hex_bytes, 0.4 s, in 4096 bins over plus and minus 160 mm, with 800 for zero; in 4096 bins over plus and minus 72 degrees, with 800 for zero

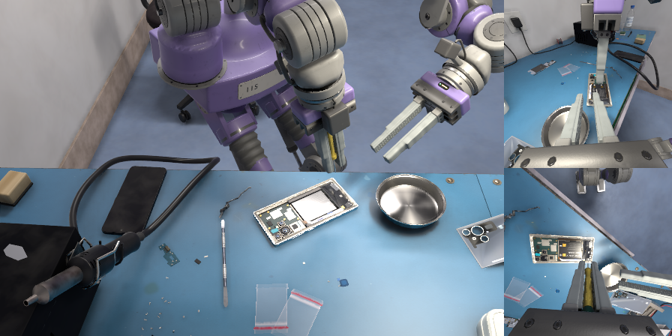R 93 506 521, 18 98 6, 88 -19 44, 11. L 175 498 533, -76 47 -45, -53 -5 85, 18. Camera 1365, -5 70 71, 100 7 0

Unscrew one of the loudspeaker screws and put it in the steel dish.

6E987DA468EA84F650FFF5DF6567369F079E712C5B
